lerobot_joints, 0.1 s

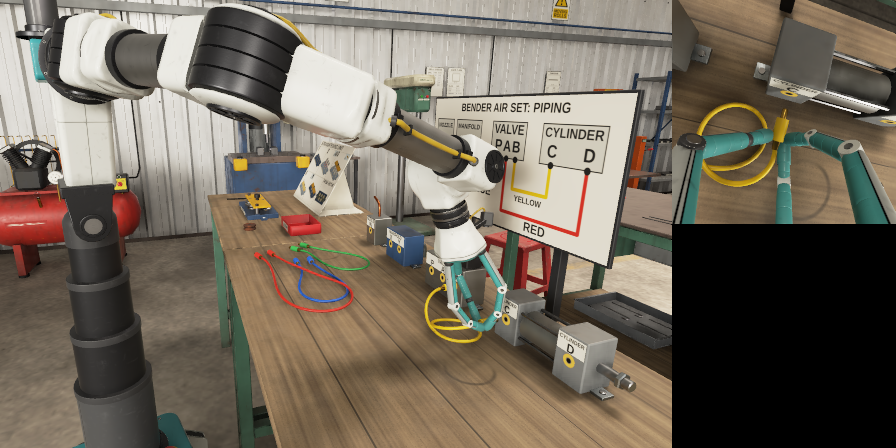R joints 76 79 -96 79 -101 52 -54, 542 -594 46, 30 -16 -94, -49 -87 -1, 6, tips 0 -20 198, 5 2 200, -2 1 198. Torso joints 422. Camera -57 -1014 419, 54 80 -27, 83 -56 0
{"j1.pos": 76.3, "j2.pos": 78.8, "j3.pos": -96.3, "j4.pos": 78.8, "j5.pos": -101.1, "j6.pos": 52.5, "j7.pos": -54.3, "grip.pos": 3, "thumb_x.pos": 0.0, "thumb_y.pos": -19.9, "thumb_z.pos": 197.9, "index_x.pos": 5.5, "index_y.pos": 1.6, "index_z.pos": 200.0, "middle_x.pos": -1.8, "middle_y.pos": 0.8, "middle_z.pos": 198.4, "t1.pos": 422.1}

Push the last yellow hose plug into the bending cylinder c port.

{"j1.pos": 76.0, "j2.pos": 78.7, "j3.pos": -96.3, "j4.pos": 78.9, "j5.pos": -101.4, "j6.pos": 51.9, "j7.pos": -53.8, "grip.pos": 10, "thumb_x.pos": 0.0, "thumb_y.pos": -8.1, "thumb_z.pos": 193.7, "index_x.pos": -16.5, "index_y.pos": -9.5, "index_z.pos": 189.0, "middle_x.pos": 16.2, "middle_y.pos": -9.2, "middle_z.pos": 189.4, "t1.pos": 422.1}
